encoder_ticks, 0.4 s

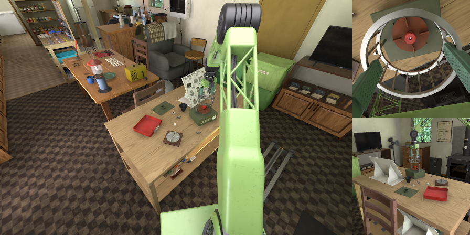R joints 12 47 88 0 45 -33, 933 -188 250, 0 0 -100, 35 -94 0, 98. Torso joints 816. Base. Head -8 43. Camera 22 184 892, 72 -10 -68, -14 -99 0
2187,2580,3053,2050,2557,1678,98,816,0,0,2048,1957,2538

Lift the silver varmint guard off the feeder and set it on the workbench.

2217,2621,2940,2050,2629,1648,101,816,0,0,2048,1956,2538
